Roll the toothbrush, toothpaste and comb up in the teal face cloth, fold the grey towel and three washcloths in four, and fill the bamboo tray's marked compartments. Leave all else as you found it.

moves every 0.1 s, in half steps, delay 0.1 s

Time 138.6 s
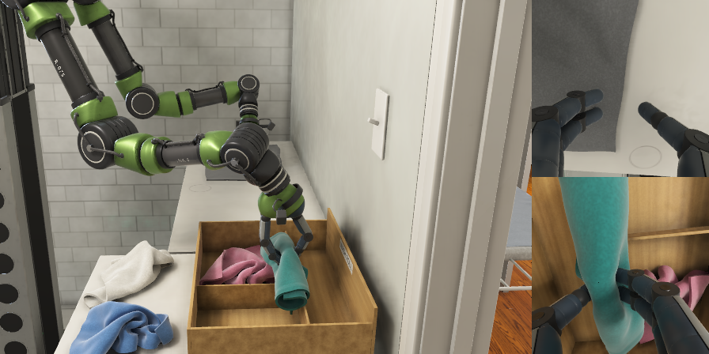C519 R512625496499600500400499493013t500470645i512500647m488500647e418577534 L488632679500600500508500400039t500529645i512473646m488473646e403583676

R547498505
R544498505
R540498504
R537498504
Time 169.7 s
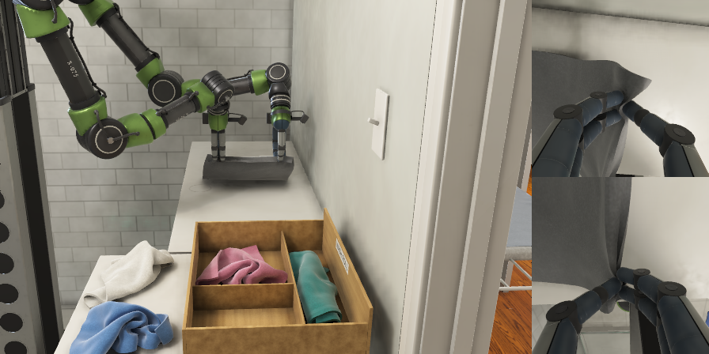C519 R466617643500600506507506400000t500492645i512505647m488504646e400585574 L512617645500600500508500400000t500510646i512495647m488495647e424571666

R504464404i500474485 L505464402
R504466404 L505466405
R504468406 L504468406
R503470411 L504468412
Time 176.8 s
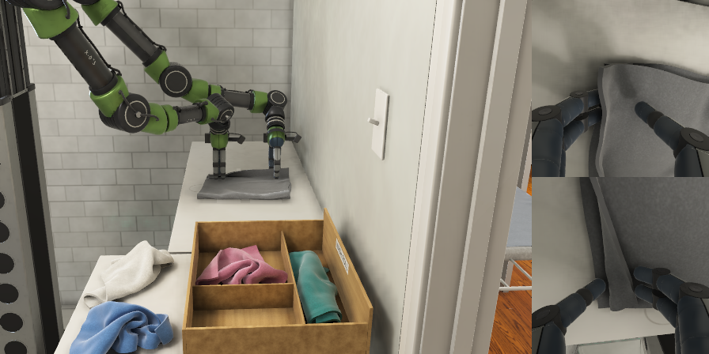C519 R463643677500600495508495400032t500474645i512523646m488524646e409574596 L510643678501599483507483402032t500525645i512476647m488476646e427567683

R499500504503500500500 L496500502507500501500
R496500504503500500500 L497500503508500500500
R496500504503500500500 L497500503
R497500503503500500500 L497498503506500500500
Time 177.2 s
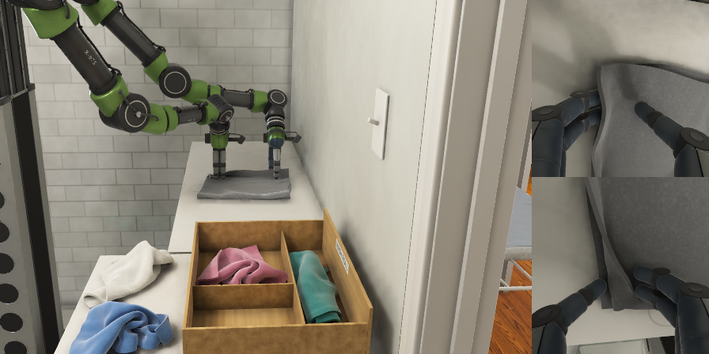C519 R463643678500600497507497400030t500476645i512523646m488523646e409574596 L510643679501599487507487401031t500524645i512477646m488477646e427568682

L497498500
hold
hold
R497500503503500500500 L497498506503498500500
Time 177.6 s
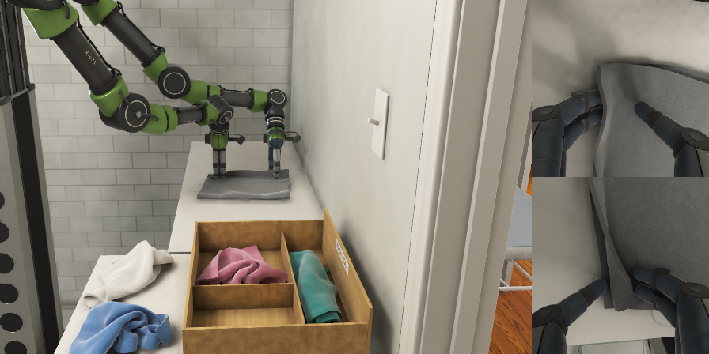C519 R463643679500600498508498400030t500476645i512523646m488523646e409574596 L510643680501599489507489401030t500524645i512477647m488477646e427568682

R496500510507500501500 L498498514508498500500
R494500519510500501500 L497500524
R491498524510500501500 L500500530508500500500
R492498533508500500500 L500498535
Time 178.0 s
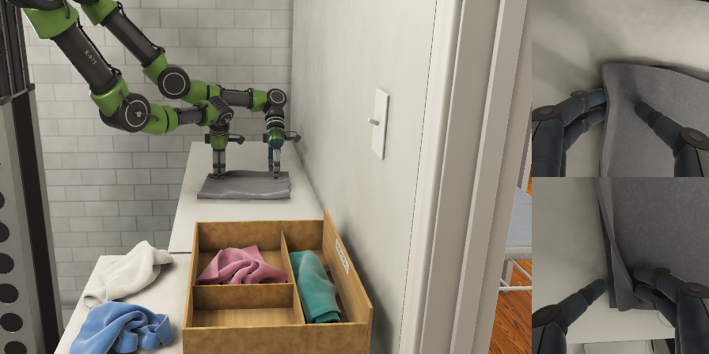C519 R463644681500600502507502400030t500476645i512523646m488523646e409574596 L510643683501600493508493401030t500524645i512477647m488477646e426568682

R490496537 L500496538
R492494530506500500500 L497494533
R492488515 L497488527
R494478503506500500500 L495478517
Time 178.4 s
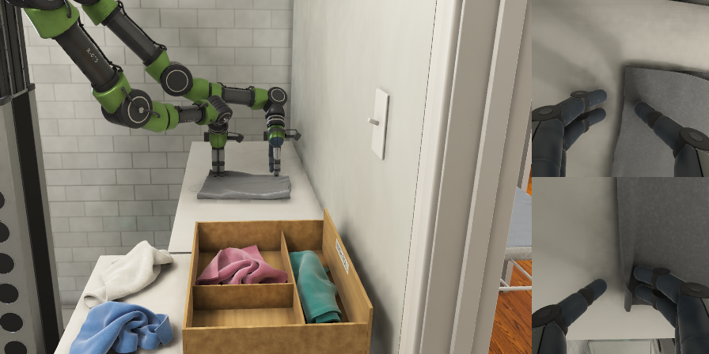C519 R462643687500600505508505400030t500476645i512523646m488523646e410572599 L510643689501600494508494400030t500524645i512477647m488477646e428566685

R493468496506500500500 L495466509
R494462492 L494462503
R494464492504500501500 L493462502
R497474494 L494474500
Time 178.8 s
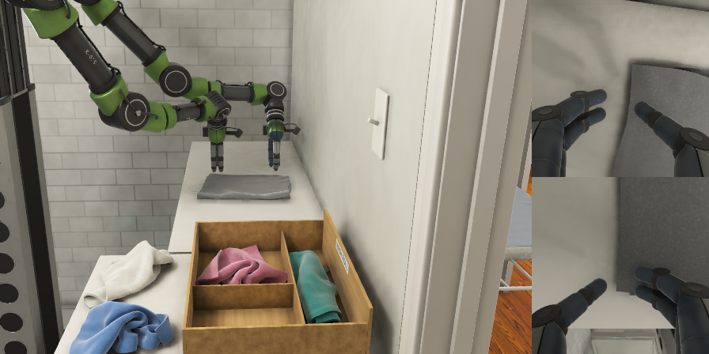C519 R461638687500600508508508401030t500476645i512523646m488523646e409574598 L509638691501600495508495400030t500524645i512477647m488477646e426567685

hold
hold
L499498499
hold
hold
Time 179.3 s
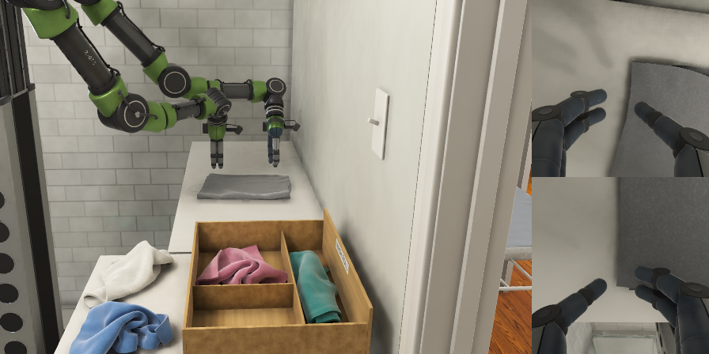C519 R461636686499600509507509401030t500476645i512523646m488523646e408575597 L509636691501600495508495400030t500524645i512477647m488477646e426568685

R493496472500508500500t500492500i500508500m500508500 L487496496500494500500t500508500i500492500m500492500
R487494445500514500500 L476494497500486500500
R483496420500522500500 L462494495500478500500
R481494407500524500500 L456492492500474500500
R481496399500528500500 L450492490500472500500
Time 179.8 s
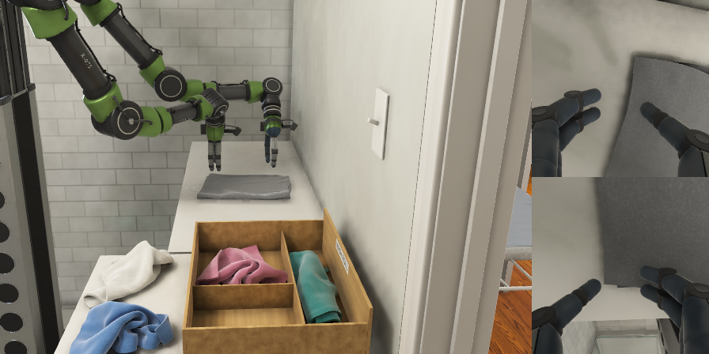C519 R460635679500600509501509400044t500469645i512530646m488530646e404579590 L506635691501600494514494401045t500531645i512470647m488470646e421572684

R481496399500528500500 L449492491499468499500
R481496405499528499500 L444494490499466499500
R483496412499526499500 L441496490499462499500
R485498424499524499500 L439498487497460500500
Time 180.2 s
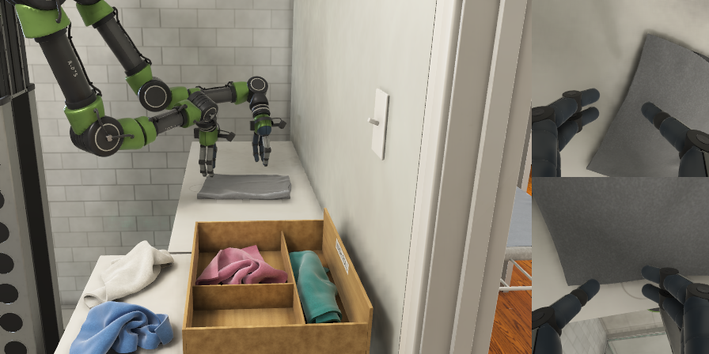C519 R457635663501600509484509402046t500468645i512531646m488531646e395586577 L498634690502600494532494405046t500532645i512469647m488469646e409579681

R487500437500522500500 L437500486497458500500
R489500447500520500500 L438500485500458500500
R489500455500518500500 L440500483500456500500
R491502459500516500500 L440500480500454500500
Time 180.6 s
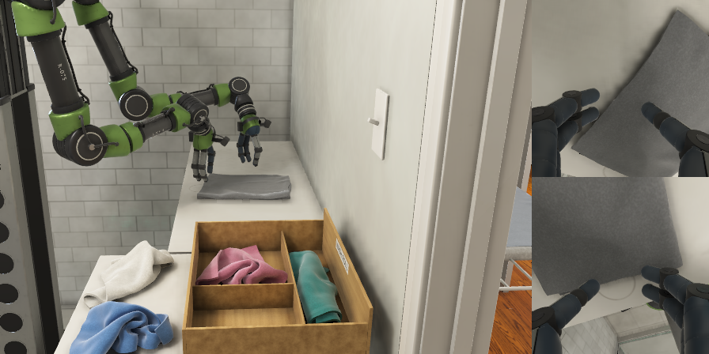C519 R455635651503600509471509405046t500468645i512531646m488531646e387588568 L488634688504600494554493416046t500532645i512469647m488469646e395586676

R490502464500514500500 L441500479499454499500
R493502466500514500500 L439502477499454499500
R492504471499512501500 L441504476499454499500
R494504473499512499500 L441504476500456500500
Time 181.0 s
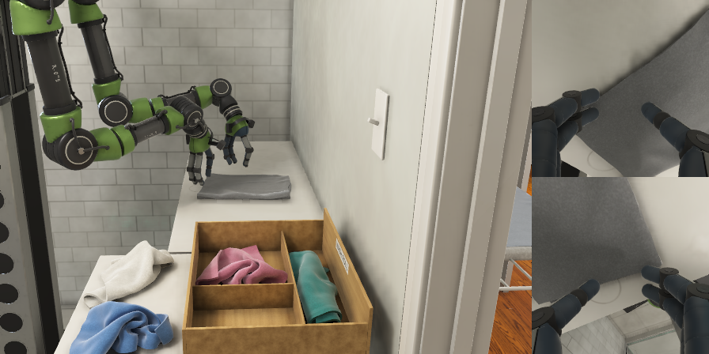C519 R453635645503600509463509408046t500468645i512531646m488531646e383589564 L478635685506600495575492434046t500532645i512469647m488469646e380589671

R493506475499512499500 L442506477501456499500
R495506476500512500500 L442504477501460499500
R496506478500512500500 L444506479501462499500
R495512479500510500500 L444512479500464500500
